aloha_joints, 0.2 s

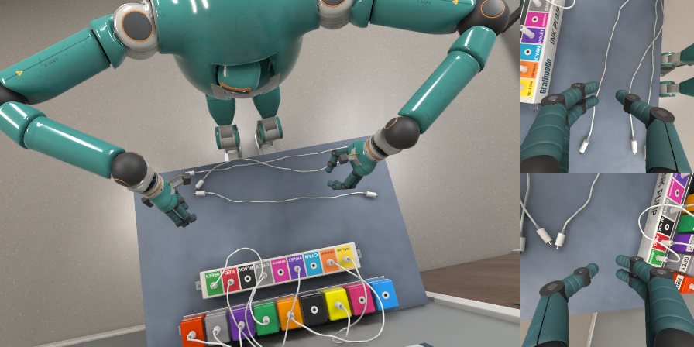R joints 84 89 -68 128 83 -56 44, 460 -224 133, 31 27 -91, 89 26 38, 24, tips 0 -21 145, 12 20 146, -12 20 147. L joints 90 89 -78 121 110 -49 48, 436 190 137, 10 -50 -86, -99 -7 -7, 23, tips 0 21 145, 12 -20 147, -12 -20 147. Torso joints 438. Base. Camera 618 -48 992, -26 5 -97, 18 98 0
[1.578, 1.555, -1.360, 2.115, 1.918, -0.856, 0.830, 0.19, 0.000, 0.021, 0.145, 0.012, -0.020, 0.147, -0.012, -0.020, 0.147, 1.458, 1.554, -1.186, 2.226, 1.448, -0.985, 0.769, 0.19, 0.000, -0.021, 0.145, 0.012, 0.020, 0.146, -0.012, 0.020, 0.147, 0.438, 0.000, 0.000, 0.000]

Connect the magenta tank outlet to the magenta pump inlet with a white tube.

[1.603, 1.573, -1.387, 2.142, 1.837, -0.969, 0.911, 0.19, 0.000, 0.021, 0.145, 0.012, -0.020, 0.147, -0.012, -0.020, 0.147, 1.498, 1.491, -1.220, 2.248, 1.454, -1.105, 0.720, 0.19, 0.000, -0.022, 0.146, 0.012, 0.021, 0.147, -0.012, 0.021, 0.147, 0.438, 0.000, 0.000, 0.000]
